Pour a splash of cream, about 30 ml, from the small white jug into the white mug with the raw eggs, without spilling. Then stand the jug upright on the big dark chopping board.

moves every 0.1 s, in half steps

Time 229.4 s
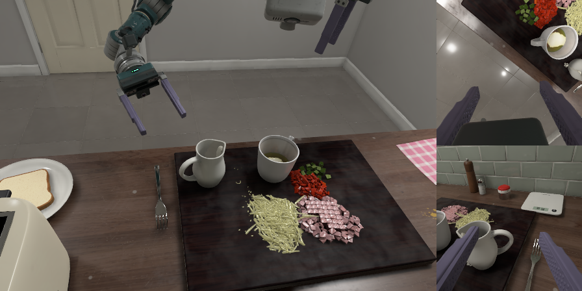C543 R480601375553530421416515449080e461578476 L565571412484599497445489417080e622533433

hold
hold
hold
hold
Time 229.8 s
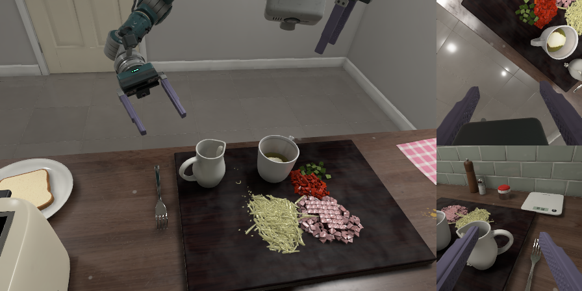C543 R480601375553530421416515449080e461578476 L565571412484599497445489417080e622533433

hold
hold
hold
hold
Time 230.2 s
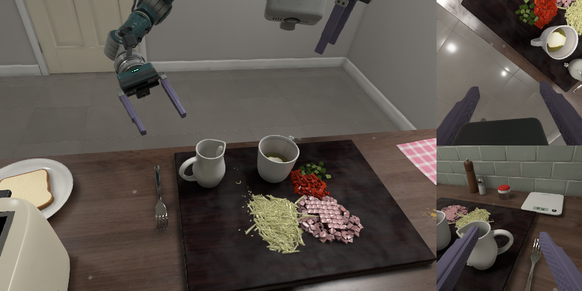C543 R480601375553530421416515449080e461578476 L565571412484599497445489417080e622533433

hold
hold
hold
hold
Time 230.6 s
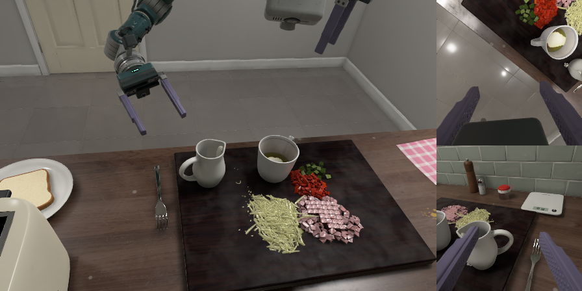C543 R480601375553530421416515449080e461578476 L565571412484599497445489417080e622533433

hold
hold
hold
hold
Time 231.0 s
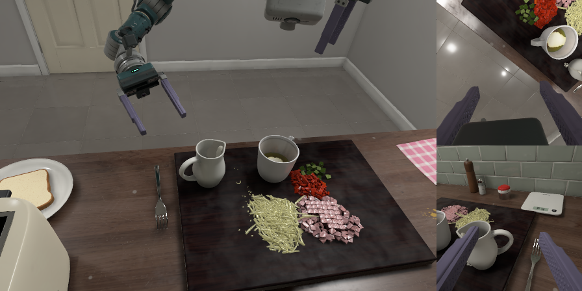C543 R480601375553530421416515449080e461578476 L565571412484599497445489417080e622533433

hold
hold
hold
hold
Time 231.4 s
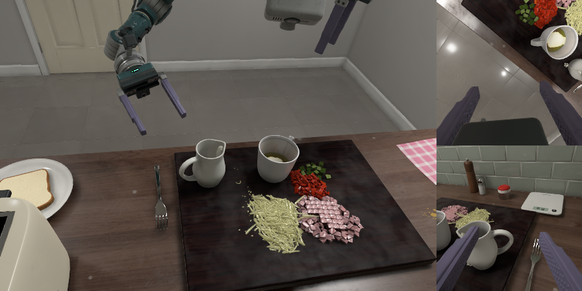C543 R480601375553530421416515449080e461578476 L565571412484599497445489417080e622533433

hold
hold
hold
hold
